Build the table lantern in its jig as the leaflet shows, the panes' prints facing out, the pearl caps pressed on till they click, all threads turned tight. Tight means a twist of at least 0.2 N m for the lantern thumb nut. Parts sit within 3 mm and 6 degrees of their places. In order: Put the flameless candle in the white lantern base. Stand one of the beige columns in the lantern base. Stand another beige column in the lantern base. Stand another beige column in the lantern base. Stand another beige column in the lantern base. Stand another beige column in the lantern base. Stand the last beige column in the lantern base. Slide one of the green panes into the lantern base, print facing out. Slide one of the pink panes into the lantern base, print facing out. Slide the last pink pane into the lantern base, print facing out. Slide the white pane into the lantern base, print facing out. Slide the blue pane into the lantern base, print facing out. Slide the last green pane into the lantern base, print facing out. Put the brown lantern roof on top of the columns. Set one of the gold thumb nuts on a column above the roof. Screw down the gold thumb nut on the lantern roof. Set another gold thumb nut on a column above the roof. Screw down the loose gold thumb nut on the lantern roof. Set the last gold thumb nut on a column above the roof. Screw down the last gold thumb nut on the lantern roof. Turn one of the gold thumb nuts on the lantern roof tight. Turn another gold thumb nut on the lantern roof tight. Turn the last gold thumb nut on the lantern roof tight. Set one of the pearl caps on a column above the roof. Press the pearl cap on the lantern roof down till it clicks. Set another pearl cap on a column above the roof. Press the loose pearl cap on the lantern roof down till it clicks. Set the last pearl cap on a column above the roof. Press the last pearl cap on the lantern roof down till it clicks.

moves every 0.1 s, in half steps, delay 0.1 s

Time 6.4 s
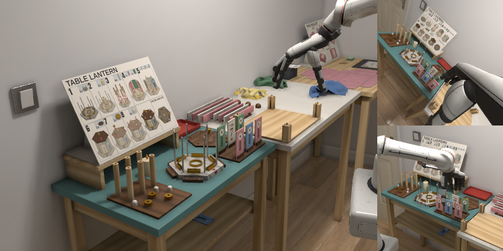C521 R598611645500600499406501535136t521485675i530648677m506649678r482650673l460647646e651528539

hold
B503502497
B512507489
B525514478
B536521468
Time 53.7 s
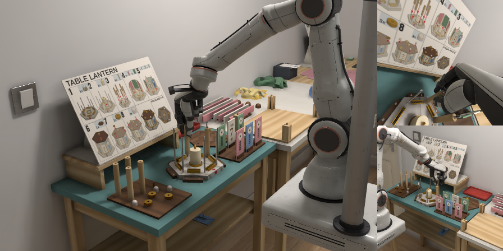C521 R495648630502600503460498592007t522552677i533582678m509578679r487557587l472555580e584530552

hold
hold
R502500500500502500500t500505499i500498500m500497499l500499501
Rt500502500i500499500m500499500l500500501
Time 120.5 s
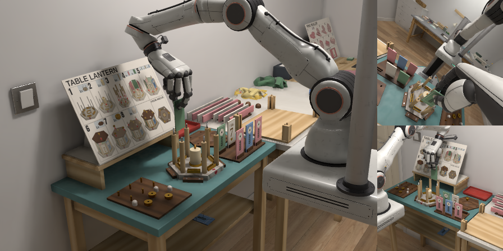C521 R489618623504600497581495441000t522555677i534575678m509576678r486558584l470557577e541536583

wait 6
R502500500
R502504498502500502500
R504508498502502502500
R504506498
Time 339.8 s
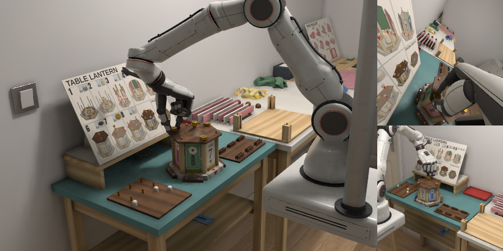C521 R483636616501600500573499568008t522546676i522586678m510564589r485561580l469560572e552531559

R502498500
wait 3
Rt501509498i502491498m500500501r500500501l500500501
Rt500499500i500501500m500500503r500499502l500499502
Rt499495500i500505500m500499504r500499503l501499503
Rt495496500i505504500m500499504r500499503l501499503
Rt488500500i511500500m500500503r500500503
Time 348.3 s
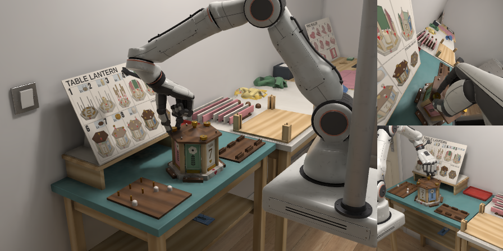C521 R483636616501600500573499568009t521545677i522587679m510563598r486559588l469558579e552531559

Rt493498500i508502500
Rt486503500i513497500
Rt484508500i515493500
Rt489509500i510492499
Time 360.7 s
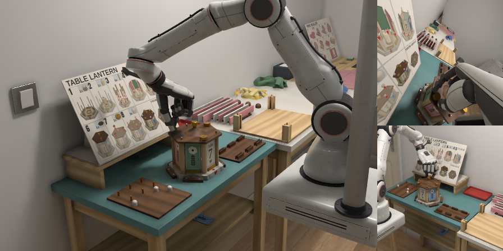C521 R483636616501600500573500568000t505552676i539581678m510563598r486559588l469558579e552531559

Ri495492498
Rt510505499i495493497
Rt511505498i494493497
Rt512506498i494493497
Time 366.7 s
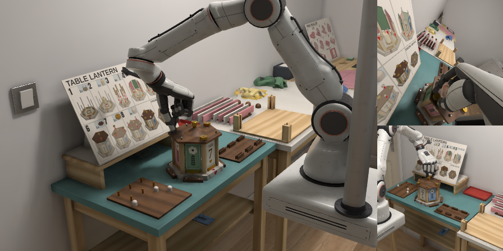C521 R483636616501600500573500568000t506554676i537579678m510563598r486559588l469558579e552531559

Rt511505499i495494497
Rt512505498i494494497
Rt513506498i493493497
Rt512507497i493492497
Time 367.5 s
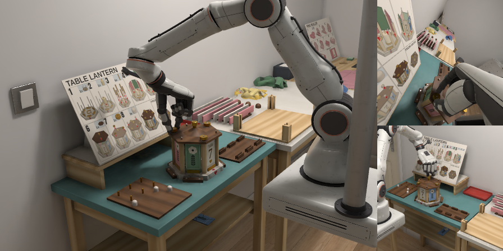C521 R484636616501600500573499568007t519546677i523586679m510563598r486559588l469558579e552531559

Rt502495499i499505499
Rt499495499i501504499
Rt493498500i507502500
Rt486503500i513497500
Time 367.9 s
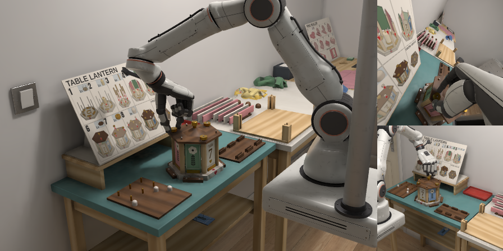C521 R483636616501600500573499568014t521542676i523590678m510563598r486559588l469558579e552531559

Rt484508500i515493500
Rt489509500i510492500
Rt498509500i502491499
Rt506511500i496489498
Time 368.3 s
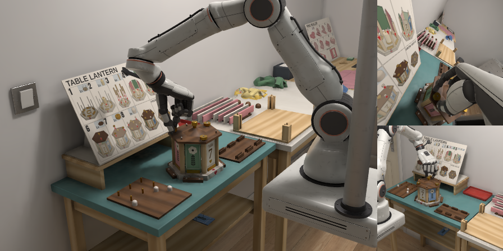C521 R483636616501600500573500568003t504549676i540583678m510563598r486559588l469558579e552531559

Rt509511499i494489497
Rt509506500i495492498
Rt509505499i495493497
Rt510505499i495493497
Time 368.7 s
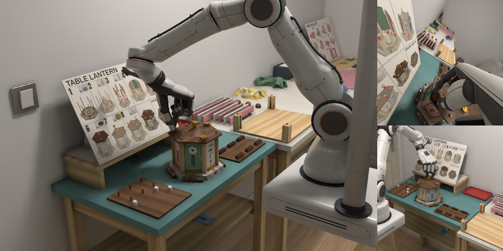C521 R483636616501600500573500568000t507553677i536580679m510563598r486559588l469558579e552531559

Rt511505498i494493497
Rt513506498i494493497
Rt513507497i493492496
Rt514508497i494491496
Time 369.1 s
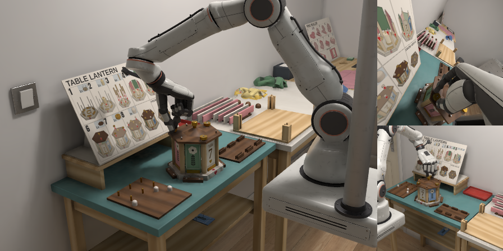C521 R483636616501600500573499568004t511549677i531584679m510563598r486559588l469558579e552531559

Rt512510497i494490496
Rt510511497
Rt503499500i498500500
Rt501496500i500503500
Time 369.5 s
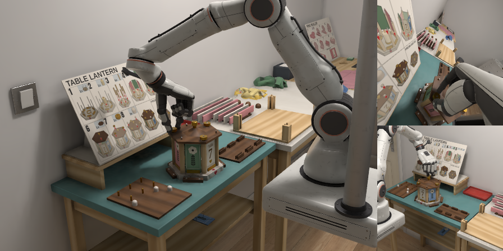C521 R484636616501600500573499568007t521546677i522587678m510563598r486559588l469558579e552531559

Rt500495500i501504500
Rt495497500i505502500
Rt488501500i511499500
Rt484506500i515494500
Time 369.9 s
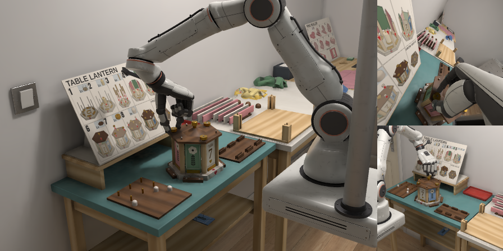C521 R483636616501600500573499568014t521542677i524590678m510563598r486559588l469558579e552531559

Rt486508500i513492500
Rt494509499i505492499
Rt503510499i498491498
Rt509511499i494489497
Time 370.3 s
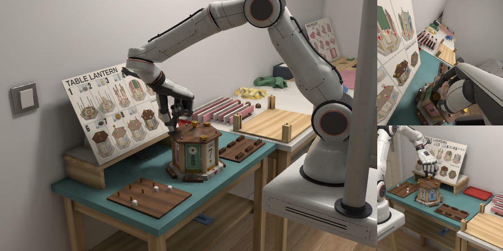C521 R483636616501600500573500568000t504551676i539581678m510563598r486559588l469558579e552531559

Rt510507500i495492498
hold
Rt509505499i495493497
Rt510505498i494493497
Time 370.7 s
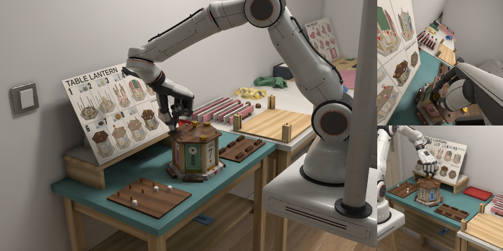C521 R483636616501600500573500568000t508553677i536580678m510563598r486559588l469558579e552531559

Rt511505498i493494497
Rt512506498i493493497
Rt512508497i494492496
Rt512509497i495491496
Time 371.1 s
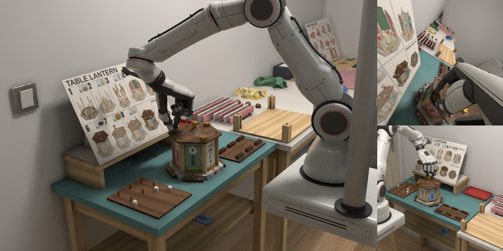C521 R483636616501600500573499568004t514548677i528585679m510563598r486559588l469558579e552531559

Rt510510497i496490497
Rt505499500i497500500
Rt503497500i499503500
Rt502495500i500504500
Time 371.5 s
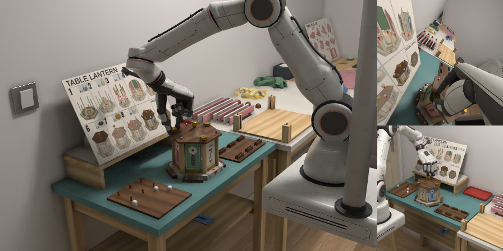C521 R483636616501600500573500568008t520546677i522587679m510563598r486559588l469558579e552531559

Rt498496500i502503500
Rt491499500i508500500
Rt485504500i514496500
Rt484508500i514493500
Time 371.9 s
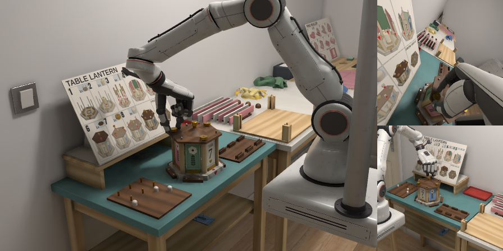C521 R483636616501600500573499568013t516542677i528590679m510563598r486559588l469558579e552531559

Rt491509499i509492499
Rt500510499i501491498
Rt507511499i496489498
Rt509511499i494489497
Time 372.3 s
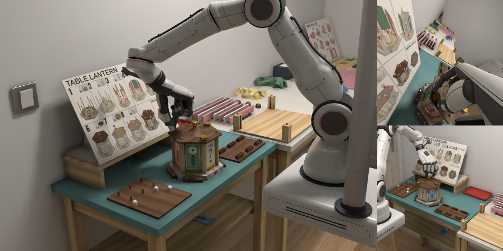C521 R483636616501600500573500568000t504551676i539581678m510563598r486559588l469558579e552531559

Rt509506500i495492498
Rt509505499i495493497
Rt511505499i495494497
Rt512505498i494494497
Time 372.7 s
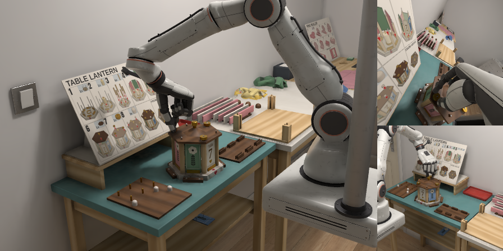C521 R483636616501600500573499568000t507553676i536580678m510563598r486559588l469558579e552531559

Rt512506498i493493497
Rt513507498i493492497
Rt513508497i494491496
Rt512509497i495490496
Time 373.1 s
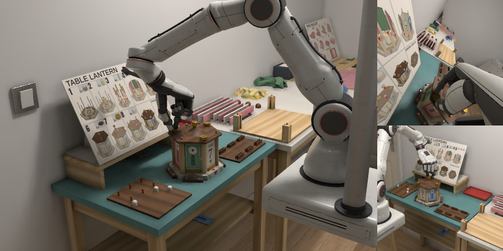C521 R483636616501600500573499568004t513549677i529585679m510563598r486559588l469558579e552531559

Rt510511497
Rt504498500i498501500
Rt501495500i499504500
Rt499495500i501504500
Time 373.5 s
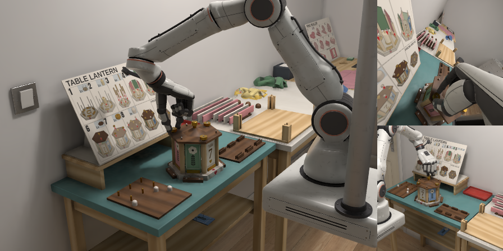C521 R484636616501600500573499568009t521545677i522588678m510563598r486559588l469558579e552531559

Rt494497500i506502500
Rt487502500i512498500
Rt484507500i515494500
Rt488509500i511492500
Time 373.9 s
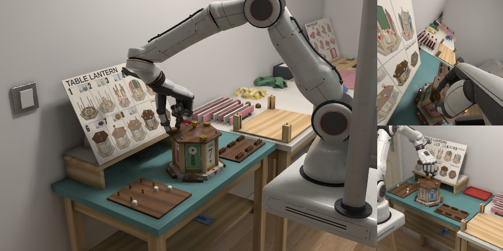C521 R483636616501600500573499568012t512543677i532589679m510563598r486559588l469558579e552531559

Rt496509499i504492499
Rt504510499i497490498
Rt509511499i495489497
Rt510506500i495492498
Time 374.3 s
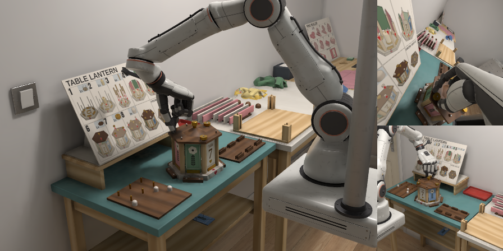C521 R483636616501600500573499568000t506554676i538580678m510563598r486559588l469558579e552531559

hold
Rt510505499i495493497
Rt510505498i494493497
Rt511505498i493493497
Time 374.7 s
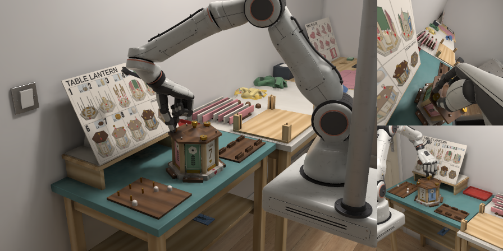C521 R483636616501600500573500568000t509552677i536581679m510563598r486559588l469558579e552531559

Rt512506497i493493496
Rt512508497i494492496
Rt511509497i495491496
Rt509510497
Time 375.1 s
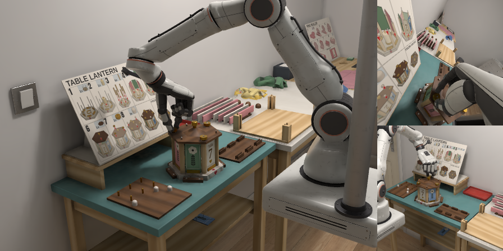C521 R484636616501600500573499568005t516548676i527585678m510563598r486559588l469558579e552531559

Rt504498500i497501500
R502500500t502496500i498503500
Rt501495500i499504500
Rt497496500i504503500
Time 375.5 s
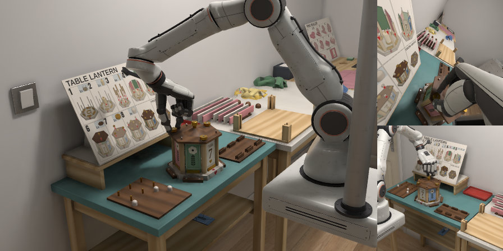C521 R483636616501600500573500568010t522544676i522588678m510563598r486559588l469558579e552531559

Rt490500500i510500500
Rt485505500i515495500
Rt485508500i514492500
Rt492509500i507492500
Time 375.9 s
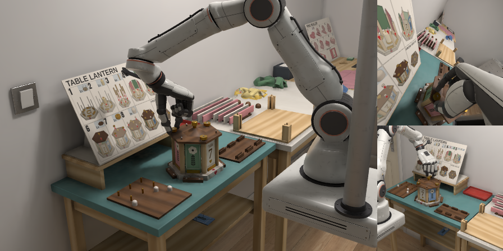C521 R483636616501600500573499568009t509545677i535587678m510563598r486559588l469558579e552531559

Rt501510500i499491499
Rt508511499i494489497
Rt509510499i494489497
Rt509506499i495493497
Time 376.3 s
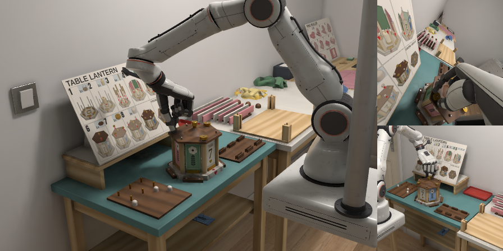C521 R483636616501600500573500568000t506554677i537580678m510563598r486559588l469558579e552531559

Rt510505499
Rt511505499i495493497
Rt512505498i494493497
Rt512506498i493493497
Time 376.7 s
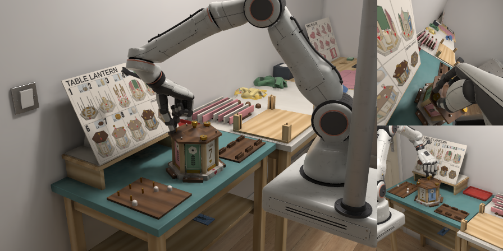C521 R483636616501600500573499568000t509551677i534582679m510563598r486559588l469558579e552531559

Rt513507497i493492496
Rt513509497i494491496
Ri495489496
Rt509511497
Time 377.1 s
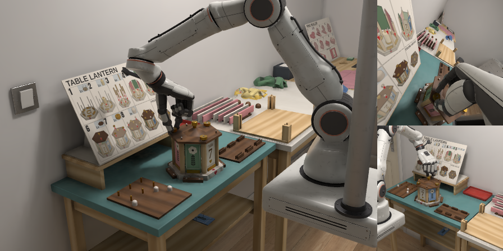C521 R484636616501600500573499568007t518546677i525587678m510563598r486559588l469558579e552531559

Rt503498500i499501500
Rt501495500i500504500
Rt498495500i502504500
Rt492498500i507501500
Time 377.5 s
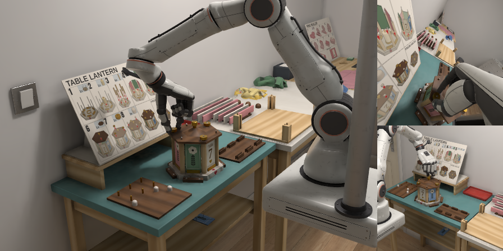C521 R483636616501600500573500568012t522543677i522590678m510563598r486559588l469558579e552531559

Rt486503500i513497500
Rt484508500i515493500
Rt489509500i510492500
Rt498509499i502491499
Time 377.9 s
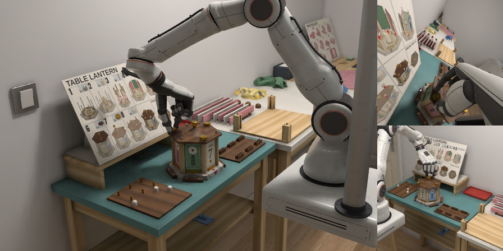C521 R483636616501600500573499568009t508545677i536587679m510563598r486559588l469558579e552531559

Rt506511499i496489498
Rt509511499i494489497
Rt509506500i495492498
Rt509505499
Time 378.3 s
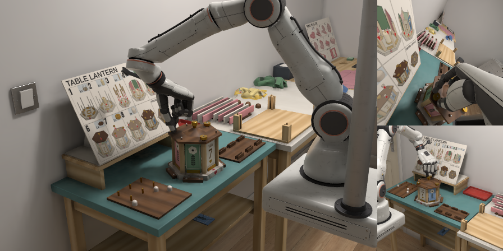C521 R483636616501600500573499568000t506554677i537579678m510563598r486559588l469558579e552531559

Rt510505499i495493497
Rt510505498i494493496
Rt511506498i493493496
Rt512507497i493492496
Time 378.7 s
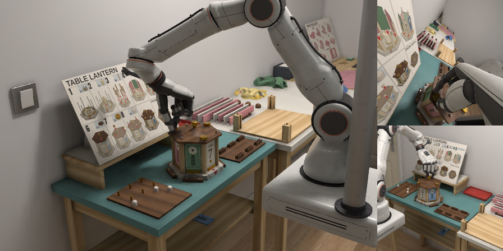C521 R483636616501600500573499568001t510550677i532583679m510563598r486559588l469558579e552531559

Rt512508497i494491496
Rt511509497i495490497
Rt509510497
Rt504498500i498501500
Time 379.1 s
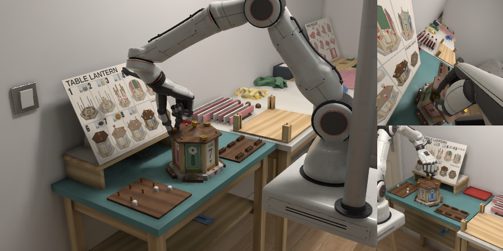C521 R484636616501600500573500568007t519547677i523586679m510563598r486559588l469558579e552531559

Rt502495500i499504500
Rt501495500
Rt495497500i504502500
Rt488501500i511499500
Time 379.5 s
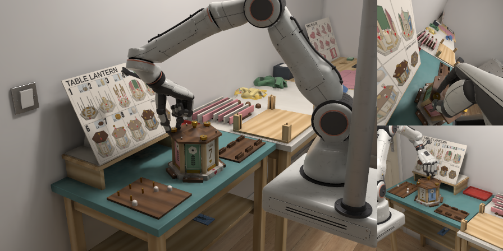C521 R483636616501600500573499568013t522542677i522590679m510563598r486559588l469558579e552531559

Rt484506500i516495500
Rt486508500i513493500
Rt494509500i505492499
Rt503510499i498490498
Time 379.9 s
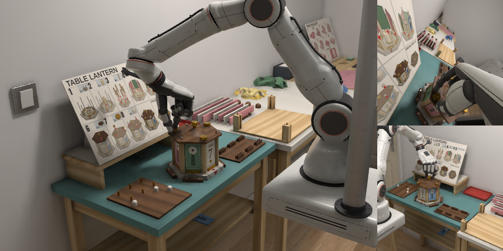C521 R483636616501600500573500568005t504548677i539584679m510563598r486559588l469558579e552531559

Rt509512499i495488497
Rt510507500i495491498
Rt509505499
Rt510505499i495493497
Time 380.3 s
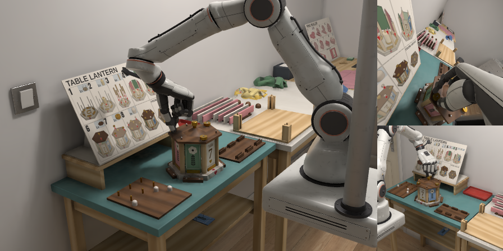C521 R483636616501600500573500568000t507554677i537580679m510563598r486559588l469558579e552531559

Rt510505498i494494496
Rt511505498i493494496
Rt512506498i493493497
Rt513507498i494492497
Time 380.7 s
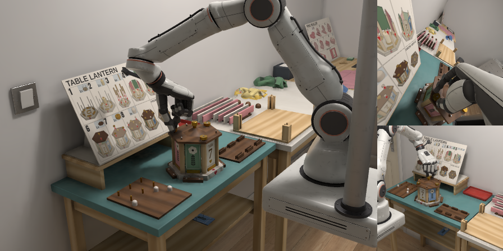C521 R483636616501600500573499568002t511550676i531584678m510563598r486559588l469558579e552531559

Rt513509497i495490497
Ri496489497
Rt506499500i496500500
Rt503497500i498502499
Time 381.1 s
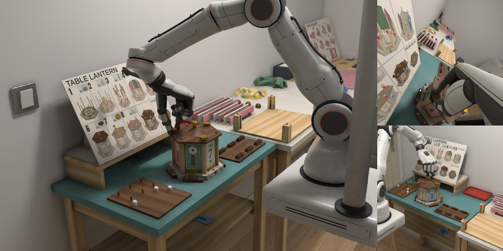C521 R484636616501600500573499568007t520547677i523587679m510563598r486559588l469558579e552531559

Rt501495500i499504499
Rt498496500i503503500
Rt491499500i509500500
Rt485504500i514496500
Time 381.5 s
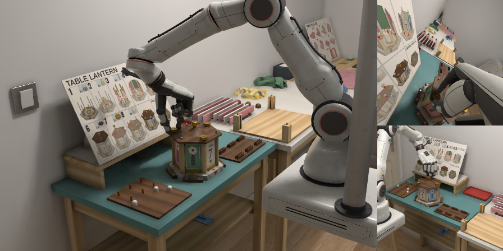C521 R483636616501600500573499568014t520542677i524591679m510563598r486559588l469558579e552531559

Rt484508500i514492500
Rt491509500i508492500
Rt500510499i501491498
Rt507511498i495489497
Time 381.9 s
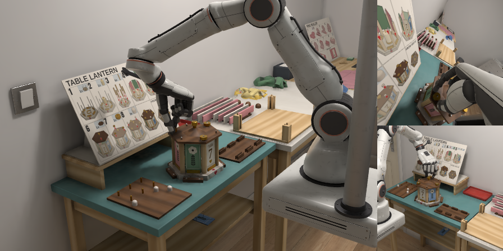C521 R483636616501600500573500568002t503550677i539582679m510563598r486559588l469558579e552531559

Rt509511498i494489497
Rt509505500i495492498
Rt510505500i496493498
Rt510505499i495493497
